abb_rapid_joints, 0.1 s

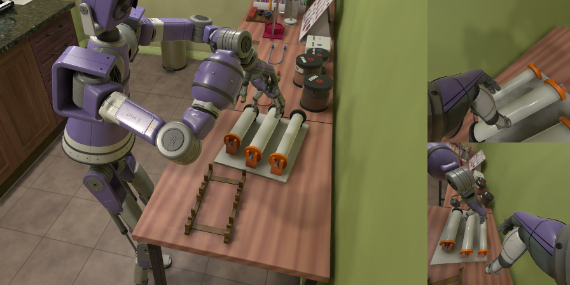R joints 86 36 -44 106 74 -93 17, 471 -88 356, 0 0 -100, 74 67 0, 82, tips 15 -2 124, 21 95 126, 4 95 125, -12 95 122. L joints 85 42 -81 102 53 -63 46, 526 100 161, 0 -1 -100, -95 33 0, 69, tips 15 -5 125, 21 -88 126, 4 -88 125, -13 -89 121. Torso joints 527. Base. Camera 409 -1053 954, -5 77 -64, 100 6 -1
T_ROB_R: MoveAbsJ [85.6,35.9,-44.1,105.8,73.9,-93.4,16.9], vmax, fine, tool0;
T_ROB_R: g_MoveTo 81.8;
T_ROB_R: Set_thumb [15.4,-1.6,124.4];
T_ROB_R: Set_index [21.3,95.1,125.7];
T_ROB_R: Set_middle [3.8,95.4,125.4];
T_ROB_R: Set_ring [-12.3,95.4,121.8];
T_ROB_L: MoveAbsJ [84.7,42.1,-80.6,101.8,53.2,-63.2,45.6], vmax, fine, tool0;
T_ROB_L: g_MoveTo 68.8;
T_ROB_L: Set_thumb [15.1,-4.6,124.8];
T_ROB_L: Set_index [21.3,-88.2,125.7];
T_ROB_L: Set_middle [3.9,-88.4,125.3];
T_ROB_L: Set_ring [-12.5,-89.2,121.3];
Set_torso [526.6];
Set_base [0.0,0.0,0.0];

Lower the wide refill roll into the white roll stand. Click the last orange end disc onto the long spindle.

Stop;
